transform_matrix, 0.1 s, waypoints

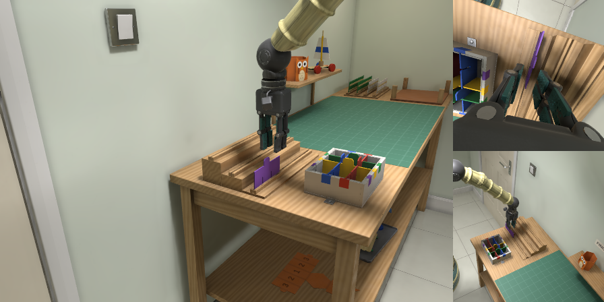R 777 105 123, -1 -1 -100, 80 60 -1, 30. Camera -50 469 441, 90 -25 -35, -28 -96 -3
matrix: -0.597 0.802 -0.011 0.777 0.802 0.597 -0.007 0.105 0.001 -0.013 -1.000 0.123; gripper: 0.030

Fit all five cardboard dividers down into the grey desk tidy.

matrix: -0.605 0.796 -0.003 0.780 0.796 0.605 -0.004 0.111 -0.002 -0.005 -1.000 0.115
